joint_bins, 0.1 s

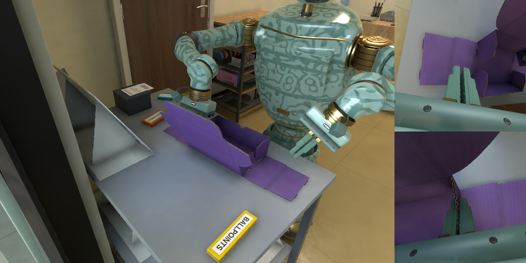R joints 104 23 -89 81 110 -101 91, 630 -102 54, 19 1 -98, 0 -100 -1, 2. L joints 99 59 -77 104 118 -79 67, 581 218 112, 28 -45 -85, -6 -89 45, 4. Torso joints 190. Base. Camera 1159 381 534, -62 -55 -55, -66 75 0

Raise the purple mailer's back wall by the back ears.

127 133 126 143 112 133 138 1 120 127 131 102 157 118 103 9 128 128 128 128
